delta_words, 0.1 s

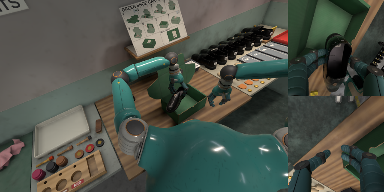R 337 663 558, 2 100 10, -99 1 14, 24, tips 0 -21 145, 12 20 147, -12 20 146. L 137 639 646, 19 97 -16, 76 -25 -60, 43, tips 0 30 144, 12 -29 146, -12 -31 146. Base. Camera 824, -10 70 71, 99 14 0

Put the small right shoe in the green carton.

R right 0 open 1t500500500i500500500m500500500 L right 51 away 11 cw 7 close 15t500478493i500518495m500521493 B500500500
